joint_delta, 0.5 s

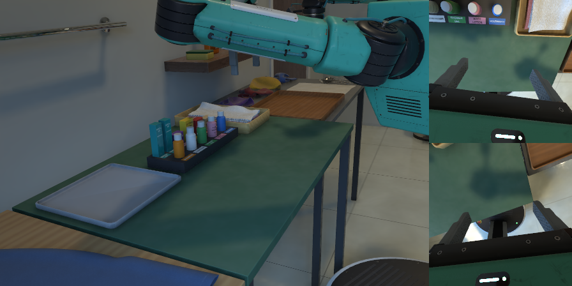R joints 108 21 -87 113 -71 92 -101, 442 -6 987, 1 1 -100, 22 -98 0, 110. L joints 114 54 -95 118 108 -93 80, 489 234 988, 3 -5 -100, 29 -96 6, 110. Torso joints 494. Base. Camera -415 1023 1173, 76 -55 -33, -60 -80 -6

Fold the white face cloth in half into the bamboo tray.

R517555518556529512541500 L531548521586541449526500 B500500500
